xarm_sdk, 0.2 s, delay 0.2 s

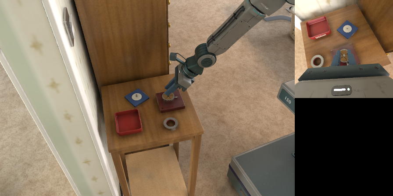R 617 -271 78, 55 -27 -79, -44 -90 0, 22. Camera 937 482 889, -20 -66 -72, -93 36 -7
arm.set_servo_cartesian([617.3, -270.5, 78.0, -180.0, -37.8, -26.0])
arm.set_gripper_position(167)

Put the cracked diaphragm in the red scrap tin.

arm.set_servo_cartesian([618.1, -269.1, 74.6, -180.1, -37.7, -25.8])
